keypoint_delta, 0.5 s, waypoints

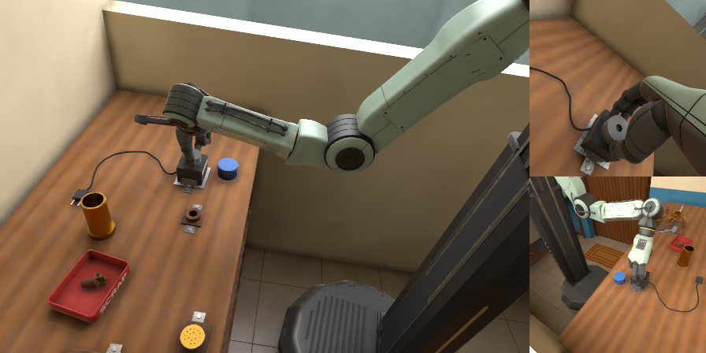R -126 624 745, -1 100 0, 9 0 100, 37, tips 9 27 147, 32 82 150, 9 86 150, -13 51 67. Camera 704, 8 67 74, 99 -11 0

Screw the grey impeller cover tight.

R502500499489499522515499479t522537488i496481494m498478491r500499501
